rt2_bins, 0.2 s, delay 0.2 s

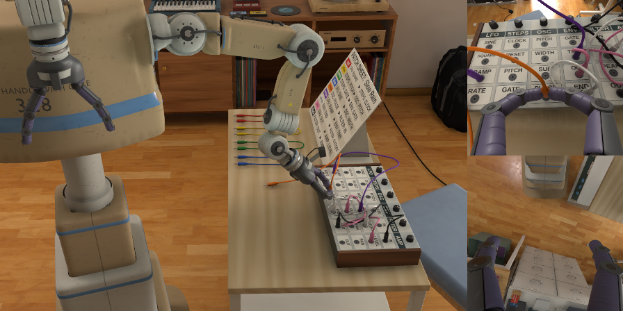R 284 11 1239, 0 0 -100, 0 100 0, 126, tips 0 -74 146, 0 74 147. L 114 655 815, 17 70 -69, 97 -25 -2, 5, tips 0 11 131, 0 -10 131. Base. Camera 1145 78 1732, -79 23 -57, 28 96 -2

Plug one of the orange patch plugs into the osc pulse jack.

0 128 128 128 128 128 128 0 128 128 128 128 128 128 128 128 127 128 128 128 255 128 127 126 128 130 125 128 128 128
